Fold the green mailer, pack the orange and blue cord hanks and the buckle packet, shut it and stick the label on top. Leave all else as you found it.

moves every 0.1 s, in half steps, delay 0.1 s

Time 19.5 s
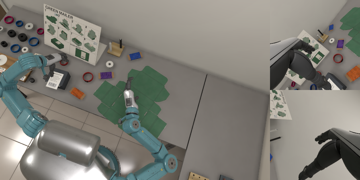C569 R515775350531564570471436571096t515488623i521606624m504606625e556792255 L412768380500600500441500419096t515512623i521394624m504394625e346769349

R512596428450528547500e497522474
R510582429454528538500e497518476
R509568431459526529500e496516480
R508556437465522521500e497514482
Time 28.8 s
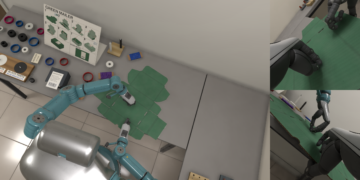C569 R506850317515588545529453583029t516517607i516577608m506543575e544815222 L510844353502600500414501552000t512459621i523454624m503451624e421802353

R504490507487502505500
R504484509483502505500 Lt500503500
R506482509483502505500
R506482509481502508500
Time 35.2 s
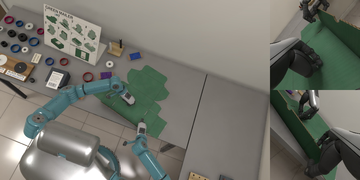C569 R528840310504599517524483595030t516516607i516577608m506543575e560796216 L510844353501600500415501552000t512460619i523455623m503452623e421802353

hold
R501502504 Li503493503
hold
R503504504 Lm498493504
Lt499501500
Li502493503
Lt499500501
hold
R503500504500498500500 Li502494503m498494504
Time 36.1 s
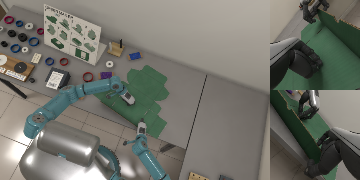C569 R528840310504598517524483595030t516516607i516577608m506543575e560796217 L509844353501600500414501552000t511461620i523455624m503452624e421802353

R508500509500492500500
R515500515500486500500 Lt499500500
R518498519500478500500
R518498521498474500500 Lt499499500i502494502
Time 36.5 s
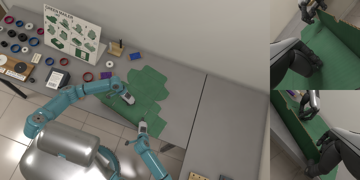C569 R530840312503598517517483597030t516516607i516577608m506543575e561794217 L509844353501600500415501552000t511461620i523456624m503452623e421802353

R516498521498472500500
R510498520498472502500
R506496519500472502500 Lm499494504
R506496519500472500500t499501499
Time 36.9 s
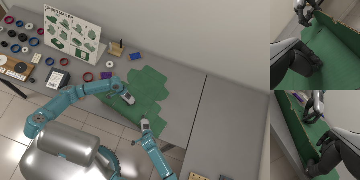C569 R532839316499599516497484599030t516516607i516577608m506543575e564789218 L510844353501600500415501552000t511461621i523456624m503452623e421802353

R504498522498472500500
R500498522498474500500 Li501495502
R498496523498474500500
R496496521498472500500
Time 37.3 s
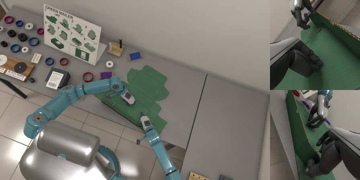C569 R532838319497599515478484596029t516516607i516577608m506543575e566785222 L510844353501600500414501552000t511461621i523455624m503452624e421802353

R494498522498472500500e509480533
R494500522498472498500
R490498522498472498500 Li501496501
R487498519498472500500
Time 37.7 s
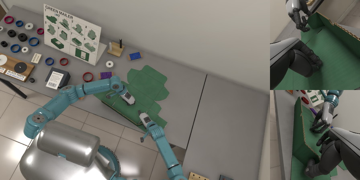C569 R531838324494599513459486590029t516517607i516577608m506543575e568782229 L510844353501600500414501552000t511461621i523455624m503452624e421802353

R485498517498472500500 Li501497501
R485498517498472500500
R479498518500472498500 Li500498501
R473498518500472498500
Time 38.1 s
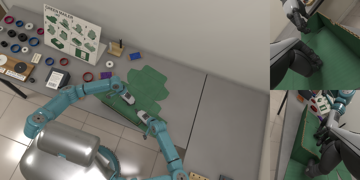C569 R527837327492599511442486580029t516517607i516577608m506543575e567781235 L510844353501600500414501552000t511461621i523454624m503452624e421802353

R465500517498472498500
R456500517496474499500
R443504509495480497500
R433508501497486496500t501500500 Li500498501
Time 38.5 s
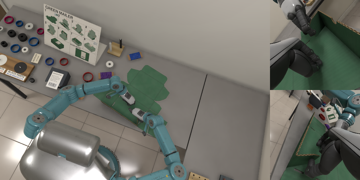C569 R519836330491599508427488568029t515517607i516577608m506543575e565783244 L510844353501600500414501552000t511461621i522454624m503452624e421802353

R437512490497492496500e492502520 Lm498495503
R450514483e496500509
R473510489 Li500498501
hold
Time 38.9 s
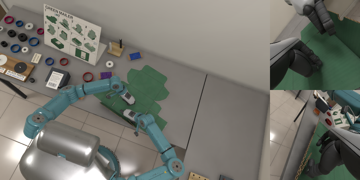C569 R507838327494600506423491564029t516517607i516577608m506543575e563783249 L510844353501600500414501552000t511461621i522455624m503452624e421802353

hold
R500502502
hold
R503502504
R519504513
R539504523t500499500
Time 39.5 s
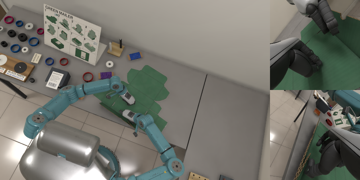C569 R507839327493600506424491564029t516517607i516577608m506543575e563783249 L510844353501600500414501552000t511461621i522455624m502453623e421802353

R556500526
R567496521500500502500
R577486499503500506500
R582478480505500507500
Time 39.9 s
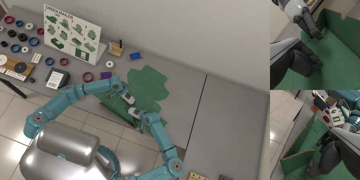C569 R517838331493600506424491564029t516516607i516577608m506543575e563783249 L510844353501600500414501552000t511461621i522455624m502452623e421802353

R580468480
R575466496502500502500
R575478520
R583498537e494492534
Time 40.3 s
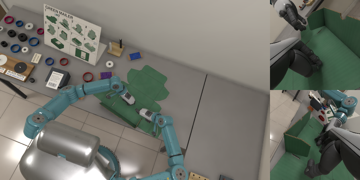C569 R533832328489599509424486563030t516516607i516577608m506543575e566781241 L510844353501600500414501552000t511461621i522455624m502452623e421802353

R585510547
R585518550
R570538547
R553554541
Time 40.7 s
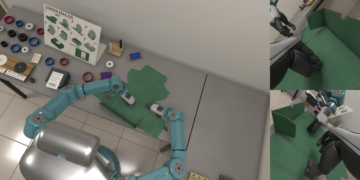C569 R550833336489599509424485563030t516516607i516577608m506543575e564780251 L510844353501600500414501552000t511461621i522455624m502452623e421802353

R534560530
R521552522500502498500
R511534512
hold
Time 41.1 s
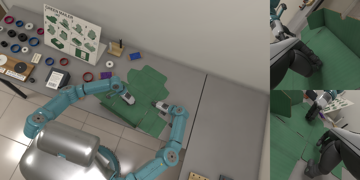C569 R558843343489599509424485563030t516516607i516577608m506543575e556783264 L510844353501600500414501552000t511461621i522455624m502452623e421802353

hold
hold
R503514506
R502524508
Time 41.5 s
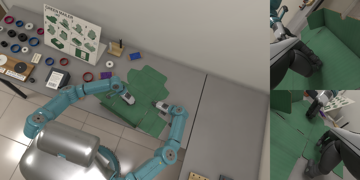C569 R558845343489599509424486564030t516516607i516577608m506543575e555784265 L510844353501600500414501552000t511461621i522455624m502452623e421802353

R498522509
R497514507
R493506507
R488504511t500501500
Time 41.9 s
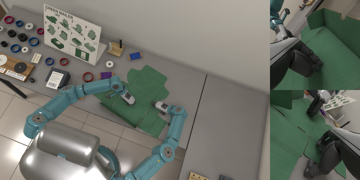C569 R558848345489599509424486564030t516516607i516577608m506543575e552785268 L510844353501600500414501552000t511461621i522455624m502452623e421802353

R490494510
R491482508500498502500t500501500
R488464511503498504500 Lt499498500m499495504
R481450516t500502499
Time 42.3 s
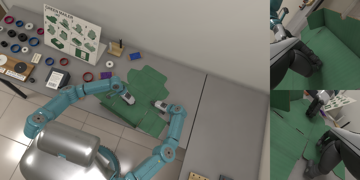C569 R557845345489599509424486563031t516515608i516577608m506543575e553784267 L510844353501600500414501552000t511461621i522455624m503453623e421802353

R466444525503500506500e515480493
R452448534505500507500t500503498e508482500
R441462540509500515500e496496509 Lt501491497i500501499m499496502
R435484543512498518500t500503498 Lt504477491i499511495m500502499
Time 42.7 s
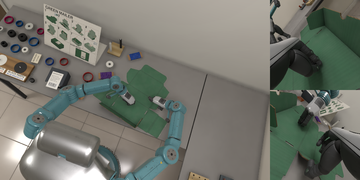C569 R550833350487598513425481563030t516516607i516577608m506543575e556780265 L510844353501600501414501552000t510461621i521456624m503453623e421801353

R437508543514498518500 Lt506465482i497519489m501507496
R444526537511500514500 Lt507465481i498520488
R457538531500500502500t501497501 Lt508467482m503509495
R467536527490500490500t501497501 Lt508469482
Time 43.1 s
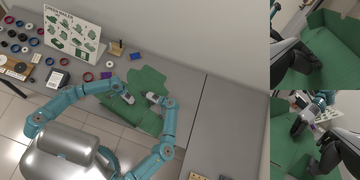C569 R538834358477595520427470561026t516519606i516577608m506543575e552784269 L509844353501600500414501552000t511455620i520459622m502452622e421802353

R474540521484500481500 Lt508469483i499516490
R481546516482500479500t500498501
R488542513484500483500t500498500
R493534507489500486500
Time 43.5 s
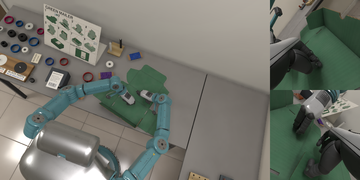C569 R533842362489599509424486563029t516517607i516577608m506543575e545783277 L509844353501600501414501552000t511453621i520459622m502452622e421802353

R499522504494500491500 Lt509470483m503511496
hold
Li498516489
Lm502511495
